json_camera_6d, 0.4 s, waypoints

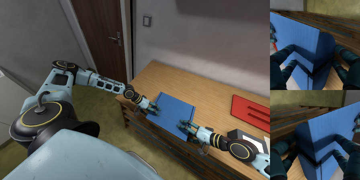R 285 229 520, -47 6 88, -56 -79 -25, 76, tips 19 -46 131, 19 47 131, -19 46 131, -19 -46 131. L 115 146 593, 68 62 39, -62 20 75, 79, tips 19 47 131, 19 -48 130, -19 -47 131, -19 45 131. Base. Camera 1418, 0 -65 -76
{"right": {"position": [0.285, 0.229, 0.520], "rotation": [-0.682, 0.607, -0.408, -0.557, -0.793, -0.248], "gripper": 0.076, "thumb": [0.019, -0.046, 0.131], "index": [0.019, 0.047, 0.131], "middle": [-0.019, 0.046, 0.131], "ring": [-0.019, -0.046, 0.131]}, "left": {"position": [0.115, 0.146, 0.593], "rotation": [-0.390, 0.755, -0.527, -0.624, 0.204, 0.755], "gripper": 0.079, "thumb": [0.019, 0.047, 0.131], "index": [0.019, -0.048, 0.130], "middle": [-0.019, -0.047, 0.131], "ring": [-0.019, 0.045, 0.131]}, "base": [0.000, 0.000, 0.000]}

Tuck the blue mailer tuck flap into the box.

{"right": {"position": [0.287, 0.229, 0.524], "rotation": [-0.673, 0.655, -0.342, -0.594, -0.755, -0.276], "gripper": 0.073, "thumb": [0.019, -0.045, 0.131], "index": [0.019, 0.044, 0.131], "middle": [-0.019, 0.045, 0.131], "ring": [-0.019, -0.046, 0.131]}, "left": {"position": [0.116, 0.144, 0.597], "rotation": [-0.387, 0.798, -0.462, -0.599, 0.163, 0.784], "gripper": 0.061, "thumb": [0.019, 0.041, 0.131], "index": [0.019, -0.036, 0.131], "middle": [-0.019, -0.038, 0.131], "ring": [-0.019, 0.036, 0.131]}, "base": [0.000, 0.000, 0.000]}
